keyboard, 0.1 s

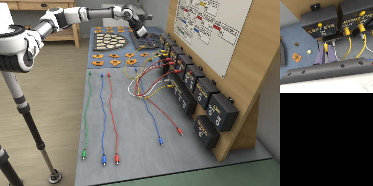R 85 388 1050, 63 77 11, 17 0 -99, 12. Base. Camera 574, 3 58 81, 100 -5 0

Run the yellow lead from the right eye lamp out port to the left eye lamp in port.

> d3 f1 w1 x12
